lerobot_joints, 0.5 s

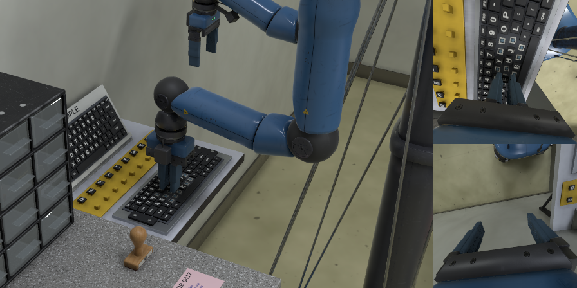R joints 6 14 97 0 -111 -6, 511 -260 146, 0 0 -100, 0 100 0, 94. L joints -7 -9 104 0 -94 97, 376 181 36, 0 0 -100, -100 -1 0, 16. Torso joints 831. Base. Camera -233 1360 952, 33 -79 -52, -91 -42 5
{"right_j1.pos": 5.8, "right_j2.pos": 13.9, "right_j3.pos": 96.8, "right_j4.pos": 0.0, "right_j5.pos": -110.8, "right_j6.pos": -5.8, "right_grip.pos": 100, "left_j1.pos": -6.7, "left_j2.pos": -9.3, "left_j3.pos": 103.9, "left_j4.pos": -0.1, "left_j5.pos": -94.4, "left_j6.pos": 97.1, "left_grip.pos": 17, "t1.pos": 830.8, "forward.pos": 0.0, "left.pos": 0.0, "turn_left.pos": 0.0}

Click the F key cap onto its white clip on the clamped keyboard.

{"right_j1.pos": 5.8, "right_j2.pos": 13.9, "right_j3.pos": 96.8, "right_j4.pos": 0.0, "right_j5.pos": -110.8, "right_j6.pos": -5.8, "right_grip.pos": 100, "left_j1.pos": -6.8, "left_j2.pos": -9.2, "left_j3.pos": 102.2, "left_j4.pos": 0.0, "left_j5.pos": -93.0, "left_j6.pos": 97.1, "left_grip.pos": 33, "t1.pos": 830.8, "forward.pos": -0.1, "left.pos": 0.0, "turn_left.pos": 0.0}
